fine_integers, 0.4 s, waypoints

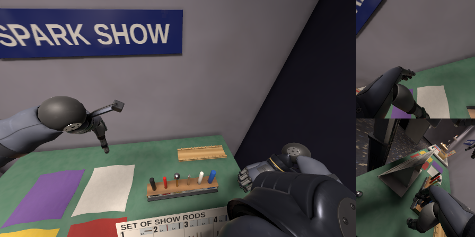R 138 -420 991, 0 0 -100, 28 96 0, 45, tips 15 17 124, 21 77 125, 4 77 125, -13 78 122, -28 80 109. L 517 47 1204, 0 0 -100, -100 0 0, 96, tips 15 12 123, 21 -106 124, 4 -106 125, -13 -107 122, -28 -104 102. Base. Head -30 40. Camera 123 -43 1551, 66 -39 -64, -50 -86 0
13793,-41997,99078,4449,31094,30,4531,1500,1665,12440,2098,7685,12496,359,7707,12534,-1257,7797,12174,-2772,7962,10907,51716,4747,120366,22212,-22211,-12,9600,1506,1198,12309,2109,-10567,12423,399,-10621,12529,-1253,-10687,12156,-2815,-10439,10221,0,0,0,-5290,6987

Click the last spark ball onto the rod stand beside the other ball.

6598,-41232,94848,4447,31148,-20,4520,1513,1715,12440,2094,7742,12495,362,7712,12530,-1255,7813,12177,-2766,7979,10905,51752,4760,120381,22213,-22214,-6,9600,1506,1197,12310,2109,-10567,12423,399,-10621,12529,-1253,-10687,12156,-2815,-10439,10221,2,-4,2,-5290,6988
